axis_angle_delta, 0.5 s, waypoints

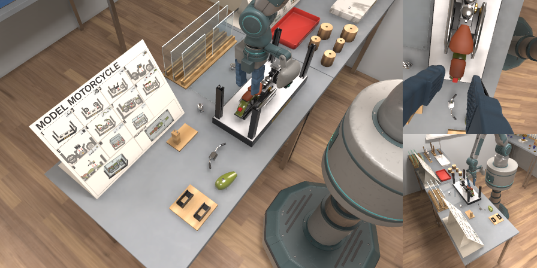R 432 91 952, -9 1 -100, -99 9 9, 37. Base. Camera 132 698 1706, 36 -42 -83, -78 -62 -2

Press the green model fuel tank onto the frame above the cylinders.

position: -1.0 5.6 4.2; rotation: -0.02 -0.03 -1.00 43.5; gripper: 5.5
base: 0.0 0.0 0.0
